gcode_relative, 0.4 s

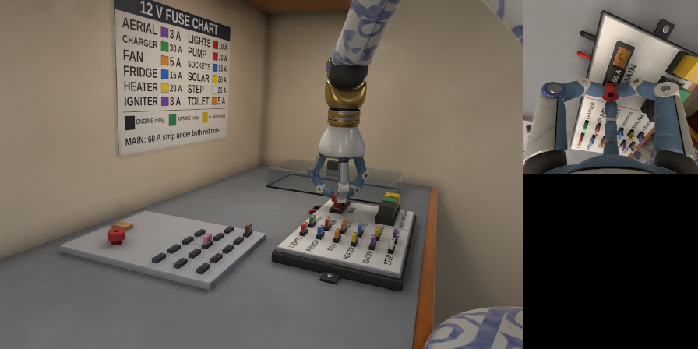R 492 -246 51, 2 -9 -100, -100 -8 -1, 20, tips 0 -18 132, 16 8 132, -15 9 131. Base. Camera 145 435 254, 61 -76 -21, -77 -63 5

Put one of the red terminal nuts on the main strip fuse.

G91 G1 X0.1 Y0.0 Z1.6 A0.6 B3.7 C42.2 S26.0
M100 (thumb) 0.0 -8.2 2.5
M100 (index) 8.7 3.6 3.4
M100 (middle) -8.2 5.5 3.7
